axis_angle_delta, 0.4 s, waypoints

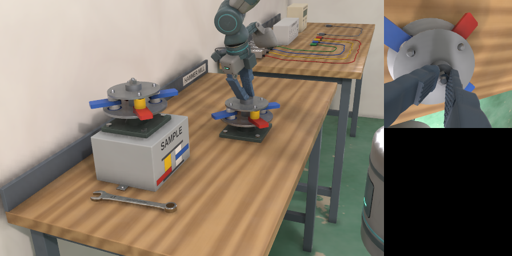R 527 -188 125, -11 -31 -94, -31 -89 33, 14. Camera 175 982 530, 39 -84 -39, -91 -40 -4

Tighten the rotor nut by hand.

position: -0.2 0.0 -0.5; rotation: 0.02 -0.02 -1.00 18.0; gripper: 0.6
